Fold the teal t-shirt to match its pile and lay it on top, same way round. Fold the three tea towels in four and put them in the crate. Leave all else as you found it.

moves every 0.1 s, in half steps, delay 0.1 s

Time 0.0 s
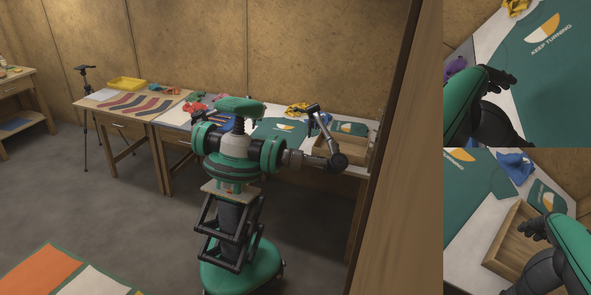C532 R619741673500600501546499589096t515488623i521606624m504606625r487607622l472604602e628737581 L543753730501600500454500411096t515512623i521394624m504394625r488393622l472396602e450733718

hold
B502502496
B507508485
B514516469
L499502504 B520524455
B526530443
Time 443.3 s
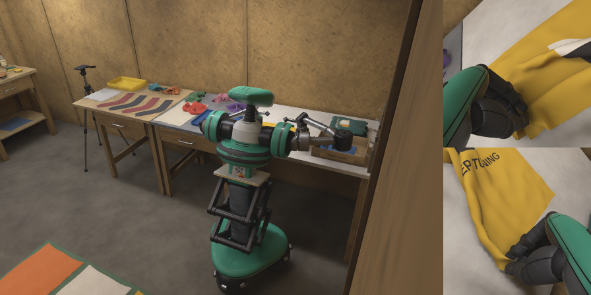C532 R610781711496599487533513593000t514536626i522550626m501551627r487547622l473549609e646727619 L550782764500600499460499408000t515462626i521447626m504451627r488452622l473450610e458761742

Lt500491499i500506499
Lt500488496m501505497
Lt502476491i499511496m501509495
Lt503464484i498517492m501512493
Lt504463483i498518492m501513493
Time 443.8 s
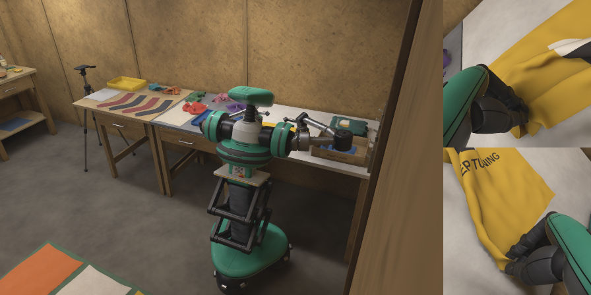C532 R610781711496599487533513593000t514536626i522550626m501551627r487547622l473549609e646727619 L550782764500600499460499408000t515458626i521451625m503450627r488453622l473451610e458761742

L500500500t504464483
Li498519491
hold
L500502500
hold
hold
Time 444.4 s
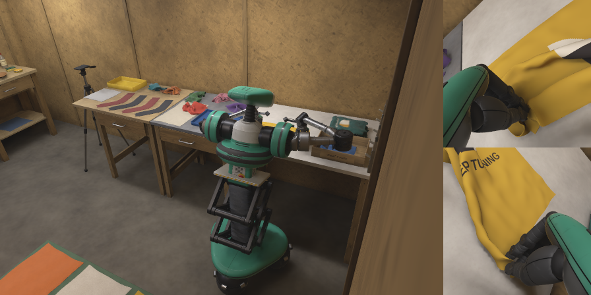C532 R610780711496599487533513593000t514536626i522550626m501551627r487547622l473549609e646727619 L550783764500600499460499408000t516456625i522449626m504449627r488453622l473451610e458761742

hold
hold
L500502500
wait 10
L499492499
L497484497
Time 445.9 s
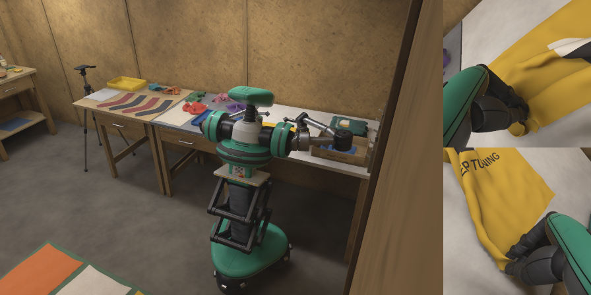C532 R610781711496599487533513593000t514536626i522550626m501551627r487547622l473549609e646727619 L550783764500600499460499408000t516456625i522449626m504449627r488453622l473451610e458761742

L497480497
L497480497
L496478499
L496478499
hold
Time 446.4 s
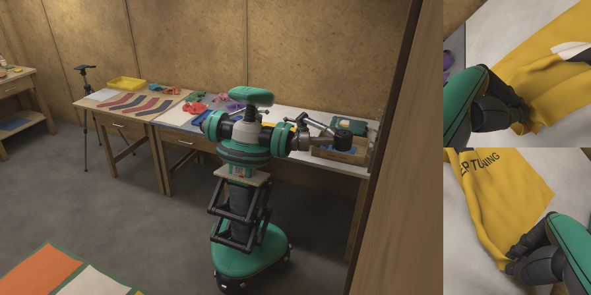C532 R610781711496599487533513593000t514536626i522550626m501551627r487547622l473549609e646727619 L549778764500600499460499408000t516456625i522449626m504449627r488453622l473451610e459760743

L499494499
hold
hold
hold
R503486506 L494488503500502500500
R507474516499500501500e501484513 L487474507500504500500
